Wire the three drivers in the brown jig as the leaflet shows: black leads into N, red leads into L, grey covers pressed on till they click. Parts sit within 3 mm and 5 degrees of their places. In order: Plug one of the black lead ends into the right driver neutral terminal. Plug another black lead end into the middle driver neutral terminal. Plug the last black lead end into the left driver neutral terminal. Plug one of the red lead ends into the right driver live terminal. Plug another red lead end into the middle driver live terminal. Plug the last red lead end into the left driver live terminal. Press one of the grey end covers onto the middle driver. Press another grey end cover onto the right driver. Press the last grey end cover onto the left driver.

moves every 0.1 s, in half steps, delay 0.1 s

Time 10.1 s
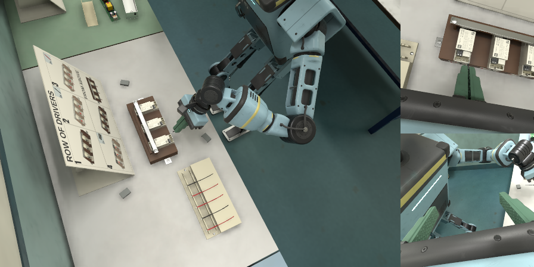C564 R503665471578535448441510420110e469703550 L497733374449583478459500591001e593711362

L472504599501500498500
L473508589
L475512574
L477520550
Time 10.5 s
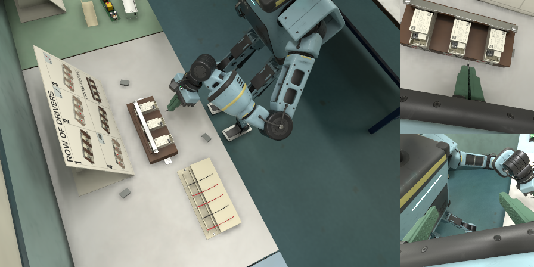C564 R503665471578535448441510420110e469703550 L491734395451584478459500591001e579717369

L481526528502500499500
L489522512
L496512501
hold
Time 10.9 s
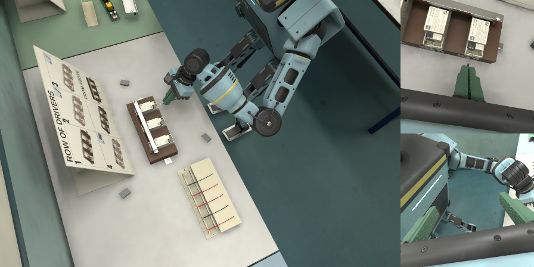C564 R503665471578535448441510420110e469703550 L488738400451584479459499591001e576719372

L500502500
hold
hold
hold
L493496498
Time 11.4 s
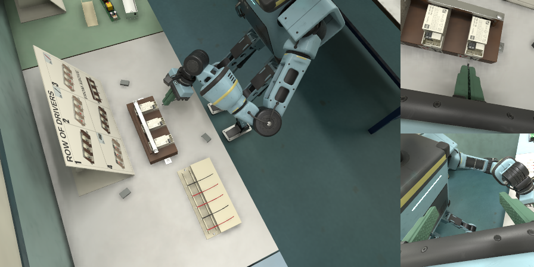C564 R503665471578535448441510420110e469703550 L488739400451584479459499591001e576720372

L487492498499502502500
L482494495
L481500493
L486502494
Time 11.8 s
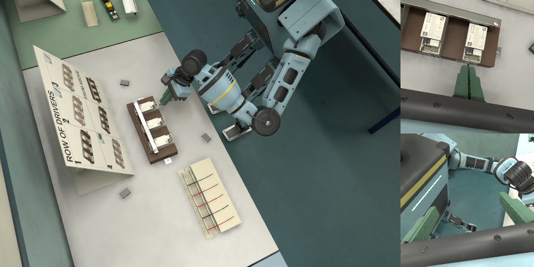C564 R503665471578535448441510420110e469703550 L484738399450584479460499592001e574719372

L491504498
L491502496
L486500496
L484500494
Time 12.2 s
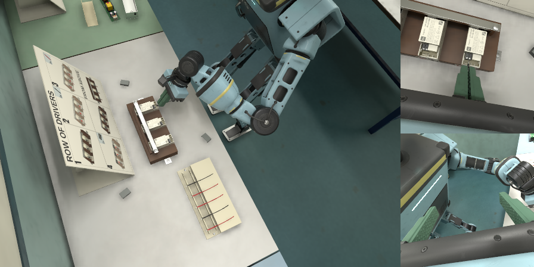C564 R503664471578535448441510420110e469703550 L483738398450584479460499592002e574719372

L483500492
L486500494
L493500498
L498500501
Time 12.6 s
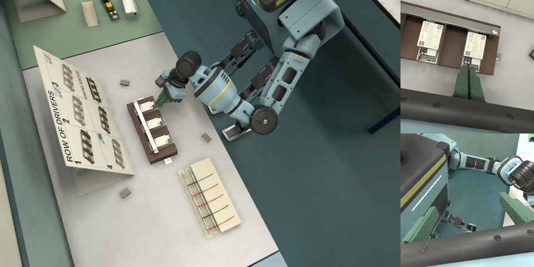C564 R503664471578535448441510420110e469703550 L481738398451584479460499592002e572718373

L501500502
hold
L501500502
hold
hold
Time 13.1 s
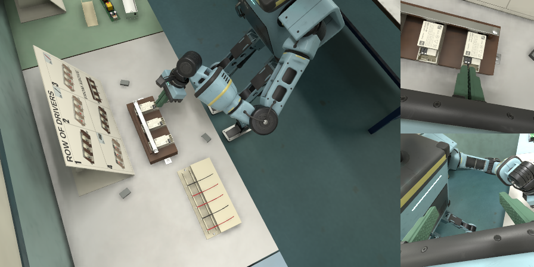C564 R503665471578535448441510420110e469703550 L481738398450584479460499592002e573719373

L501500502500500500511
hold
hold
hold
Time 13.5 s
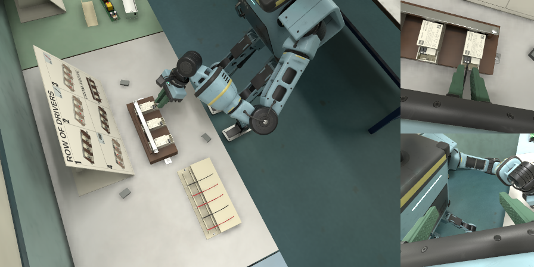C564 R503665471578535448441510420110e469703550 L481738398450584479460499592013e573719373

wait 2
L504490501
L508480500
L516474483
L526476461
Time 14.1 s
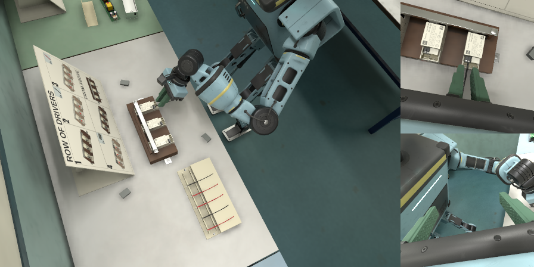C564 R503665471578535448441510420110e469703550 L483735398450584479460499592013e573718372

L535484434501500502500
L539494416
L538498408
L536502407499500502500
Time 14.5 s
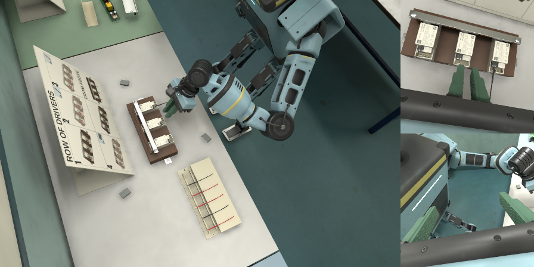C564 R503665471578535448441510420110e469703550 L491733380449583479460499592013e587713363

L536504407
L536504409
L538504408
L538504408499500502500
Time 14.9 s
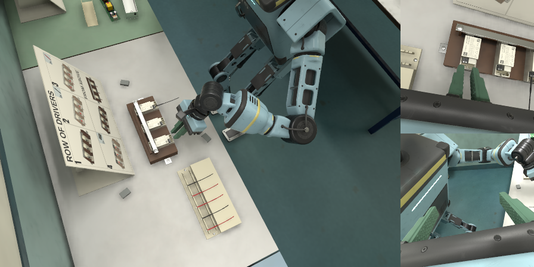C564 R503665471578535448441510420110e469703550 L498734362448583479460499592013e599709359

L536504409
L536504409499498502503
L536506409
L537510410e540468493
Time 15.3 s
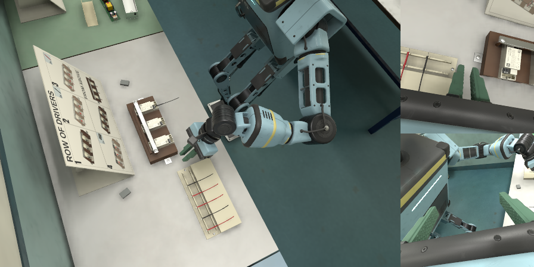C564 R503665471578535448441510420110e469703550 L506735342447582478459499591016e611702357

L531518420499500502500
L525528435
L514534461
L507536479
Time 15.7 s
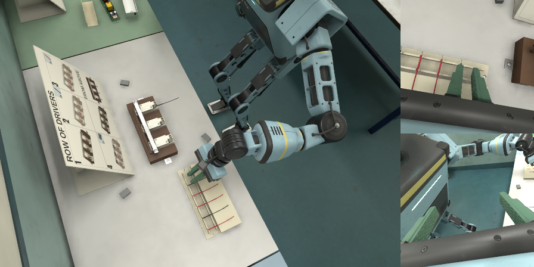C564 R503665471578535448441510420110e469703550 L512740326446581477459498591016e618698356

L500528494
L499514498
hold
L500502500
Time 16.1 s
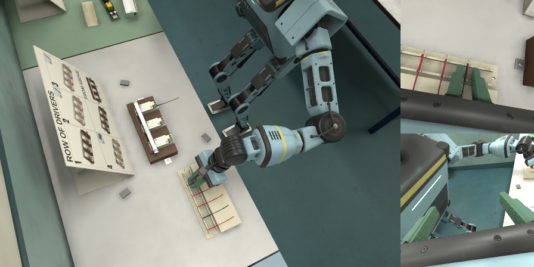C564 R503665471578535448441510420110e469703550 L513745324446581477459498591016e618700357

hold
hold
L500500500500500500484
hold
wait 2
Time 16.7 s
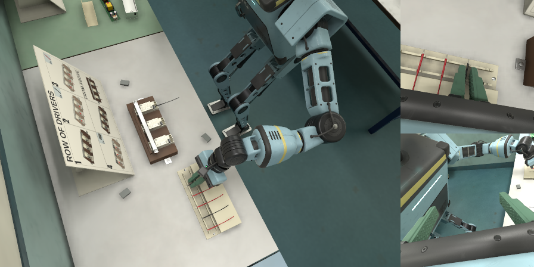C564 R503665471578535448441510420110e469703550 L512745324446581477459498591002e618700357

hold
hold
L501490502
L499480502
L495462512
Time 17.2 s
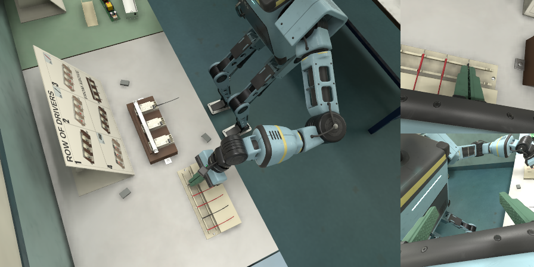C564 R503665471578535448441510420110e469703550 L512743325446581477459498591001e618699356

L491450526
L485452556
L476466584501500498500
L472482599
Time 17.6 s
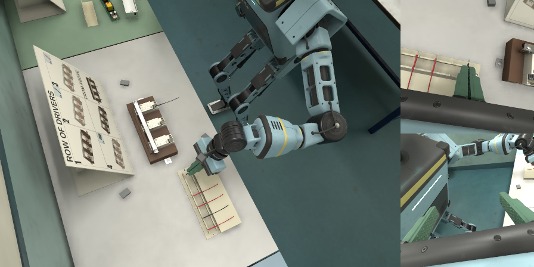C564 R503665471578535448441510420110e469703550 L510734334446581477459499591001e617698356

L471494602
L471500602
L471500604
L471502604501502498500
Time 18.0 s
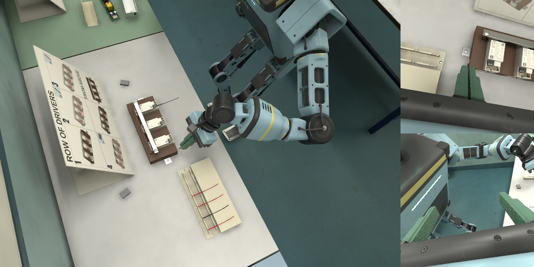C564 R503665471578535448441510420110e469703550 L503732359447582477459499591001e607705358

L471502602
L470504592
L472510579
L478520554499500498500
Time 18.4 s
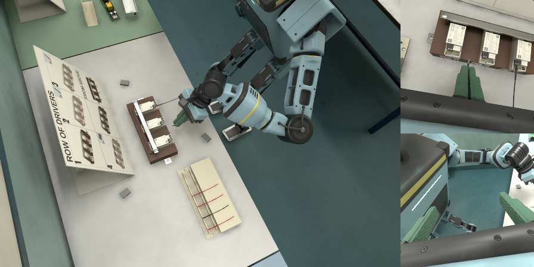C564 R503665471578535448441510420110e469703550 L498732377447582478460499592001e597711361

L482526530
L487520512
L494512502
L498506499
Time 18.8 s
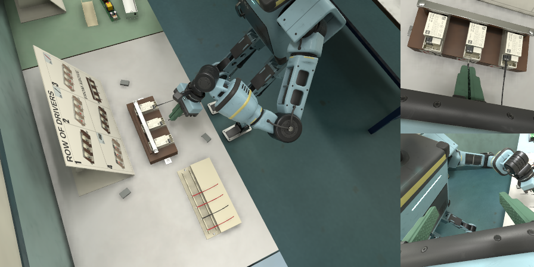C564 R503665471578535448441510420110e469703550 L494737383448582478460499592001e591715364

hold
hold
hold
L493502496
L483504492502498501500
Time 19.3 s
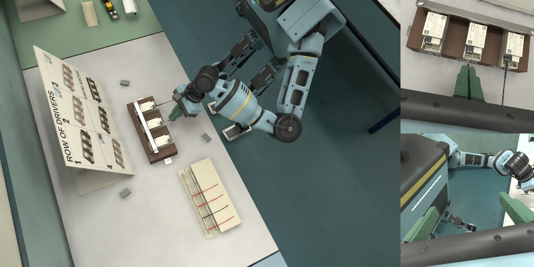C564 R503665471578535448441510420110e469703550 L494737383448582478460499592001e590716365

L484504494
L491504496
L491502496
L488500495
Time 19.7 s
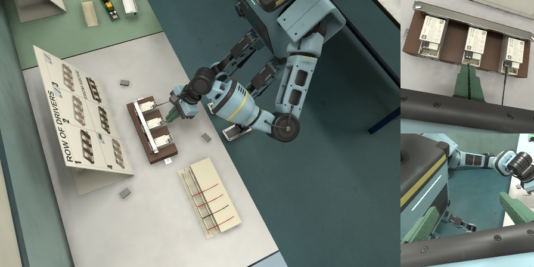C564 R503665471578535448441510420110e469703550 L491738382448582478459498591001e589716365

L486500494
L483502492
hold
hold
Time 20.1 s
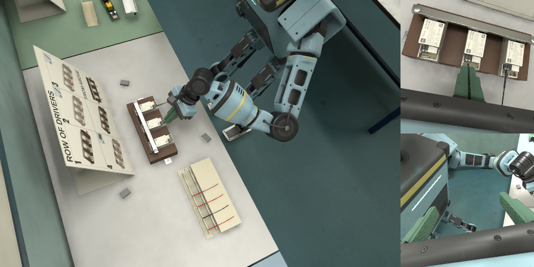C564 R503664471578535448441510420110e469703550 L489738381448583478459498591001e587716366

L500500500e503494495
L502500501
hold
L502500501
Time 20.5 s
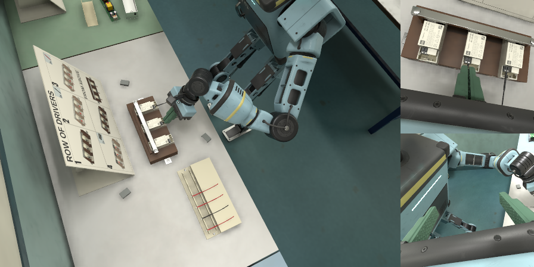C564 R503665471578535448441510420110e469703550 L489738381448582478459498591001e587715365

hold
L502500501
L502500501500500500512
hold
hold
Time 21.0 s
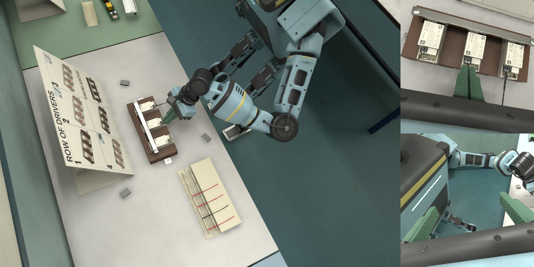C564 R503665471578535448441510420110e469703550 L489738381447582478459498591005e588715365

hold
hold
hold
L502492501
L508482500
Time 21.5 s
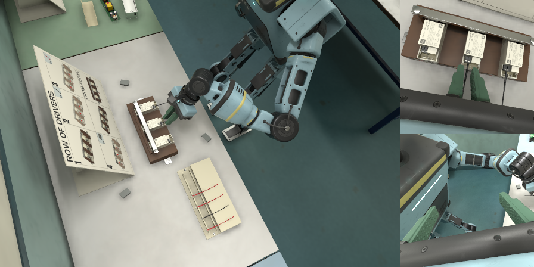C564 R503665471578535448441510420110e469703550 L489738381448582478459498591013e588715365

L518474482
L526472461
L533480434
L539492416
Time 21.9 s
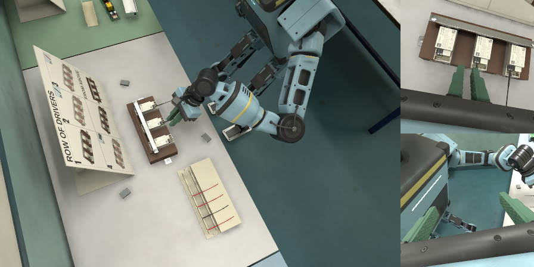C564 R503665471578535448441510420110e469703550 L494733375447582478459498591013e591712362

L538500408
L538502408
L538502408
L536502409499502502500
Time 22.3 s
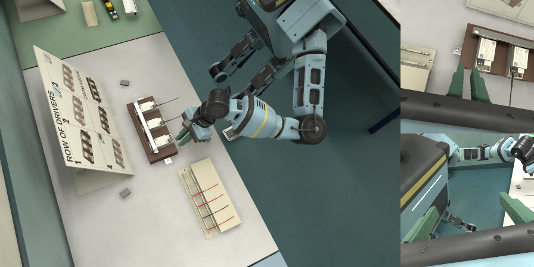C564 R503665471578535448441510420110e469703550 L503733353448582478459498591013e608704357

L536504409
L536504409
L536502407
L538504408
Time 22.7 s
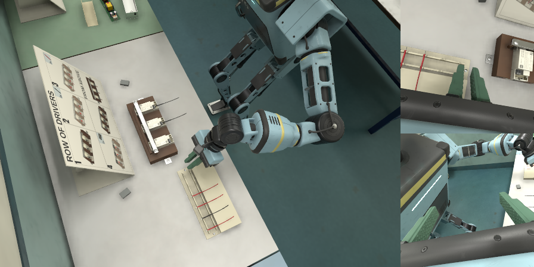C564 R503665471578535448441510420110e469703550 L511734332447582478460498591013e617698356

L538502408
L538504408
L537506410498500501500
L536510413
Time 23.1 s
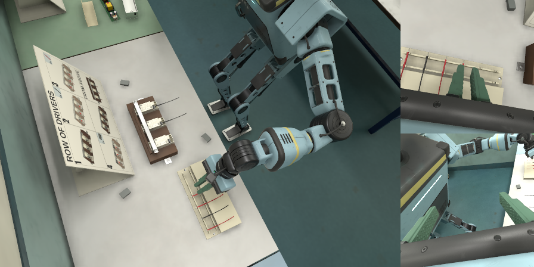C564 R503665471578535448441510420110e469703550 L518735314447582478460498591013e620695355

L531518420
L525528435
L515534458
L505536480
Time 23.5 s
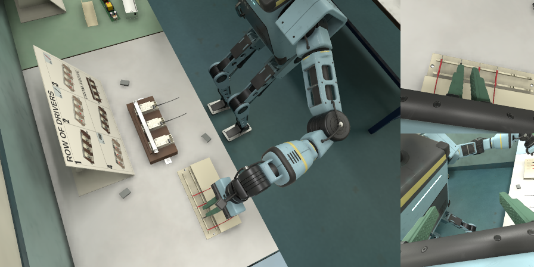C564 R503665471578535448441510420110e469703550 L525740298446581478460498592013e618696355

L501528496
L500516500
L500506500
hold
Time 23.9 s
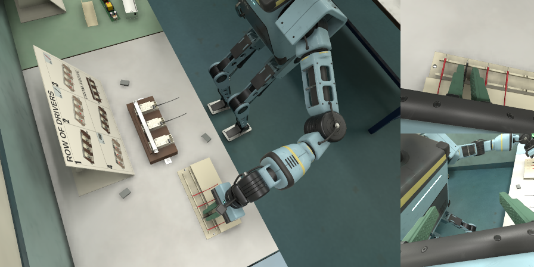C564 R503665471578535448441510420110e469703550 L525745297446581478460499591013e617698356

hold
L500500500500500500487
hold
hold
hold
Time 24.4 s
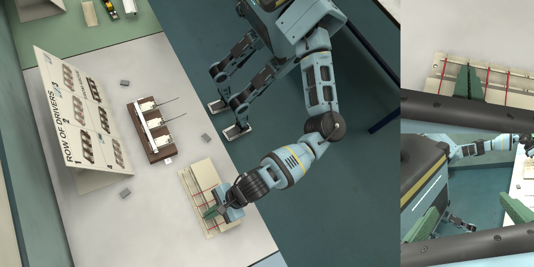C564 R503665471578535448441510420110e469703550 L525745297446581477460499591001e617698356

hold
hold
L499490502
L497480505
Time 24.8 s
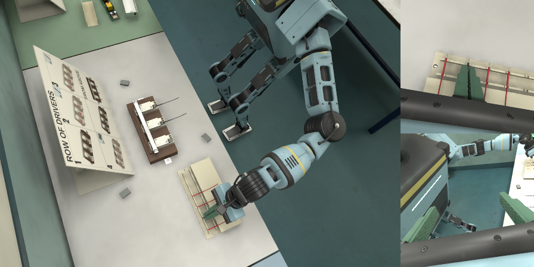C564 R503665471578535448441510420110e469703550 L525744297447581477459499591002e617698356

L495460512
L492448523
L484452552
L475466582
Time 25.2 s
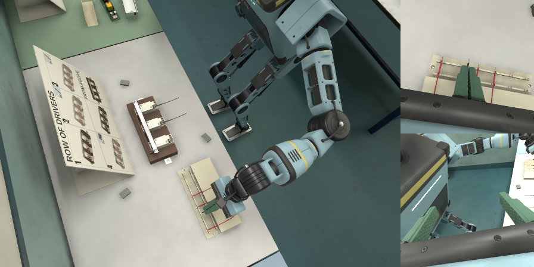C564 R503665471578535448441510420110e469703550 L523736301446581477459499591002e618695355

L472482597
L468494601502500499500
L469500602
L469500602e487506499
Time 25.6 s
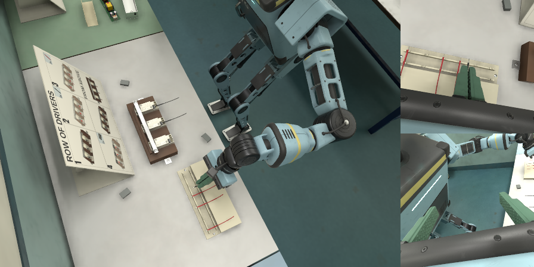C564 R503665471578535448441510420110e469703550 L516732325447582478459498591002e621694355

L471500602501500498500
L471500602
L469502602
L470502598
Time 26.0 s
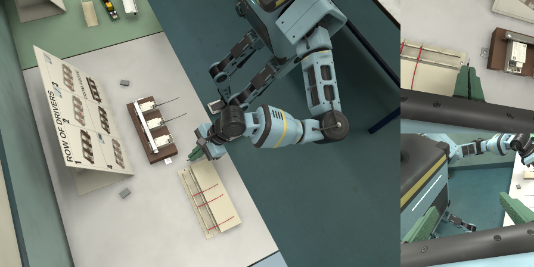C564 R503665471578535448441510420110e469703550 L510732348448582478459498591002e616698356

L471506589
L472510577
L475518553501500498500
L480526531
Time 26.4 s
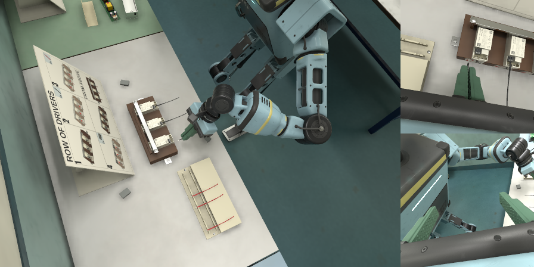C564 R503665471578535448441510420110e469703550 L504734364448583478459499591002e607706358

L487522512
L494514502
hold
hold
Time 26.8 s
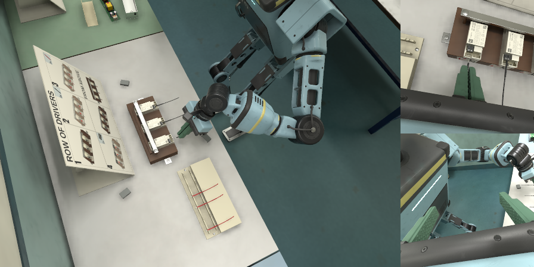C564 R503665471578535448441510420110e469703550 L502737366448583478459498591002e605708359

hold
L490502494
L481504491
L482506495
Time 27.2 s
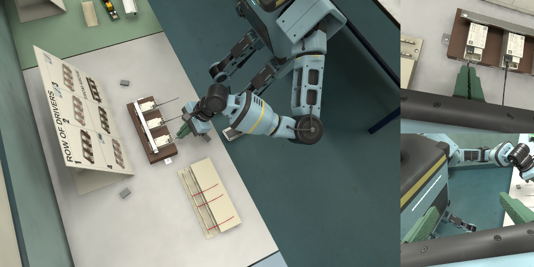C564 R503665471578535448441510420110e469703550 L501738365448583479459498591002e604708359

L489504499
L491502496
L488502495
L486502494
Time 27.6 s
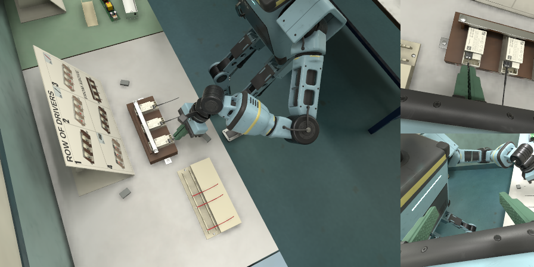C564 R503664471578535448441510420110e469703550 L498738365449583479459499591002e601710360

L483502492
hold
hold
L498500499
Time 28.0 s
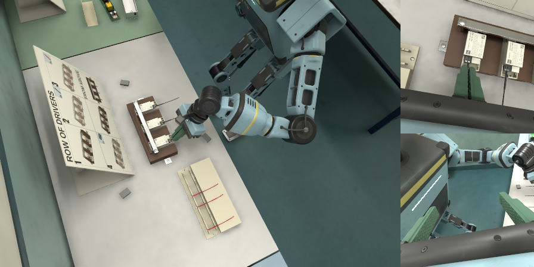C564 R503665471578535448441510420110e469703550 L497739364449583479459499591002e599710360

L502500501
hold
hold
hold
L502500501500500500511
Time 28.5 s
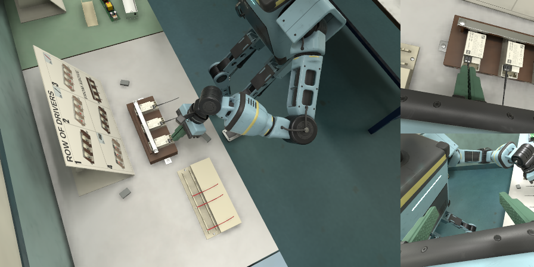C564 R503665471578535448441510420110e469703550 L497739364448583478459499591002e600710360

hold
hold
hold
hold
hold
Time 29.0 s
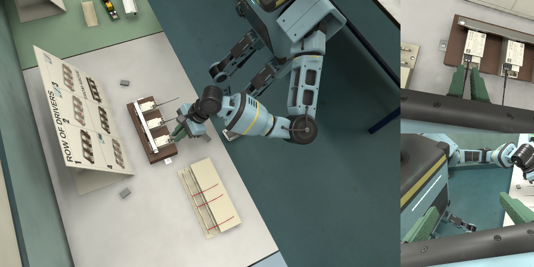C564 R503665471578535448441510420110e469703550 L497739364448583478459499591013e600710360

L502490501
L508480498
L517474479499500502500
L527474455499500504500
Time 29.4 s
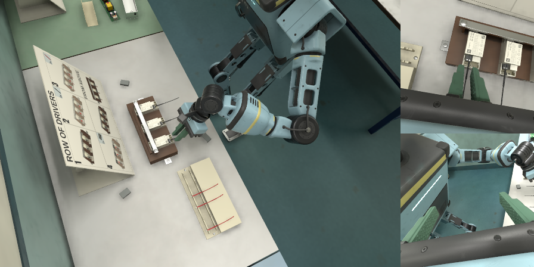C564 R503665471578535448441510420110e469703550 L499736363448583478459499591013e601709359

L536484428499500504500
L538496408498500507500
L537502398496500507500e563456488
L537504398496500507500
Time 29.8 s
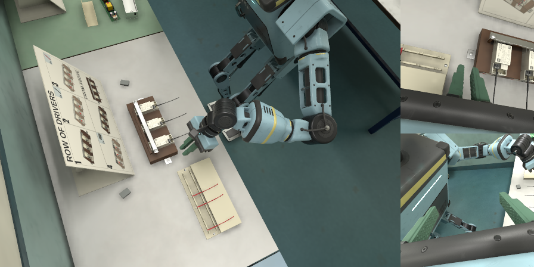C564 R503665471578535448441510420110e469703550 L506734347445580477459498591013e612702357

L537506398496500507500
L536510400496500507500
L533518410498500507500
L527528426497500505500
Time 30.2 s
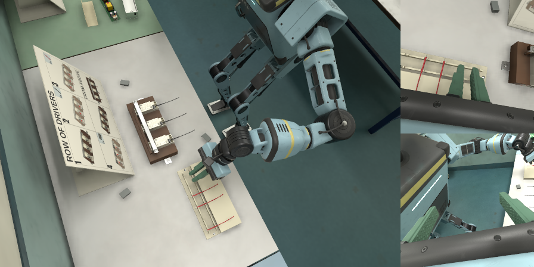C564 R503665471578535448441510420110e469703550 L514736325441576475459498591013e622695356

L515536452
L506538477
L500530494
L499516498
